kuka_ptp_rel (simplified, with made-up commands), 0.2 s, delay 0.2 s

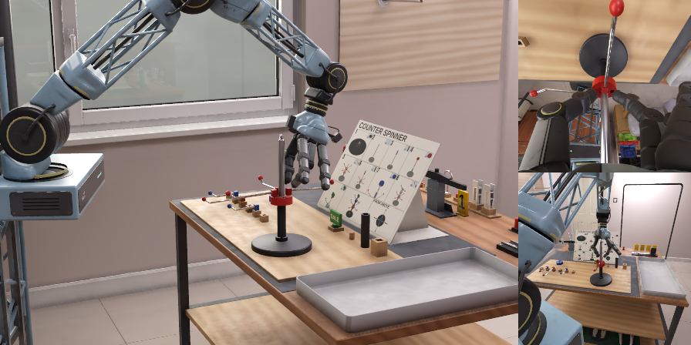R joints 3 44 30 90 -23 76 102, 673 163 194, -33 -18 -93, 39 -92 4, 26, tips 0 -26 176, 30 122 159, 0 23 178, -30 122 160. Torso joints 479. Base. Camera 564 -1870 702, 1 97 -24, 100 -1 -1

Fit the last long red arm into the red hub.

PTP_REL {A1 -2.13, A2 -0.47, A3 2.11, A4 -0.41, A5 -4.01, A6 1.48, A7 -9.92}
GRIP(26.0)
